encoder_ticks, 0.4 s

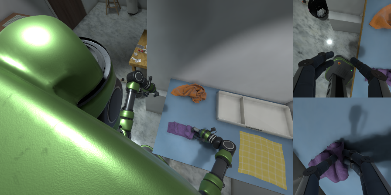R joints -1 0 75 66 -76 79, 461 -61 21, 5 40 -91, -11 -91 -41, 11, tips 0 -20 146, 12 8 147, -12 8 147. L joints 33 -10 113 46 -96 91, 418 334 152, 17 0 -98, 48 -87 8, 40, tips 0 29 146, 12 -28 146, -12 -28 146. Torso joints 735. Base. Head 44 62. Camera 79 45 942, 34 33 -88, 70 -72 0
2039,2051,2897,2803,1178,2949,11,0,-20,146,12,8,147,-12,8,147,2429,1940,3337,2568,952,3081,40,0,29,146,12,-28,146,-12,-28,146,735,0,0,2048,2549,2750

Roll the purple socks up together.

1953,2004,3069,2682,1178,3036,0,0,-16,144,12,1,146,-12,0,146,2429,1939,3338,2568,952,3080,39,0,29,146,12,-27,147,-12,-27,147,735,0,0,2048,2549,2750
